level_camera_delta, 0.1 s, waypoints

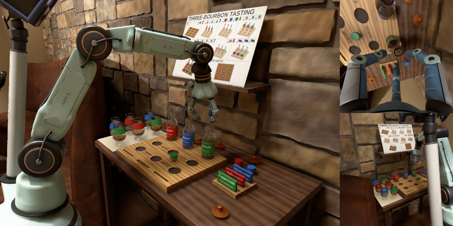R 143 283 876, 15 98 15, 99 -14 -5, 48, tips 0 -32 146, 27 16 146, -28 16 146. Base. Camera 486, 0 29 96, 100 1 0

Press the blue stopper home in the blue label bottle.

R557530456507498497499t500501500i500500500m500500500 B500500500
